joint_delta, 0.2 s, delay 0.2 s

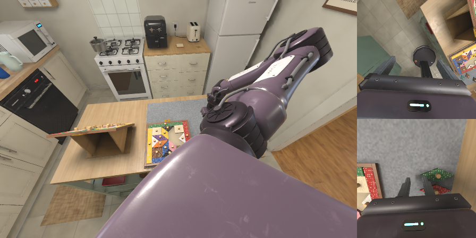R joints 48 112 -100 104 -32 -2 -52, 202 -592 70, 10 -9 -99, -70 -71 0, 32. L joints 147 27 -137 90 -78 48 137, 510 222 452, 0 0 -100, 0 -100 0, 110. Torso joints 914. Base. Head -57 52. Camera 95 -65 718, 33 -51 -79, -84 -54 0

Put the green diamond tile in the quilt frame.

R470514424430626572360500 L499499499498500500499500 B500500500
